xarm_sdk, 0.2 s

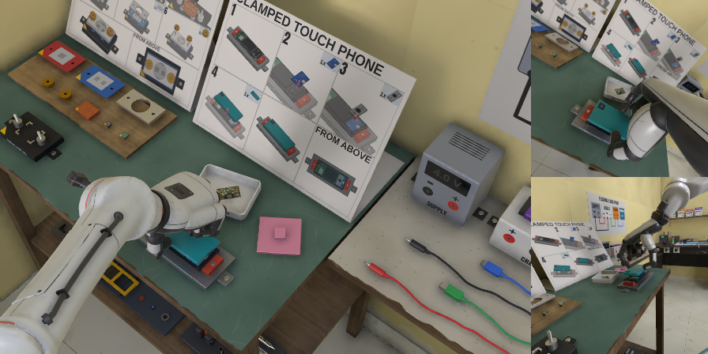R 481 311 51, -2 9 -100, 98 20 0, 30, tips 22 31 158, 23 101 158, 9 64 89, -14 61 80, -31 59 73. Camera 179 -301 1050, 39 48 -78, 78 -63 0
arm.set_servo_cartesian([480.5, 310.7, 51.2, -179.9, -5.0, 101.4])
arm.set_gripper_position(189)
arm.move_thumb(22.5, 30.9, 157.6)
arm.move_index(23.3, 101.2, 158.5)
arm.move_middle(9.1, 63.8, 89.5)
arm.move_ring(-14.1, 61.0, 79.8)
arm.move_little(-31.1, 59.2, 72.5)

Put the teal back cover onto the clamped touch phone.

arm.set_servo_cartesian([480.1, 310.7, 48.0, -179.7, -4.8, 100.9])
arm.set_gripper_position(96)
arm.move_thumb(22.7, 36.1, 155.8)
arm.move_index(24.0, 96.4, 156.9)
arm.move_middle(9.1, 63.8, 89.4)
arm.move_ring(-15.1, 61.6, 79.8)
arm.move_little(-30.5, 59.2, 72.5)
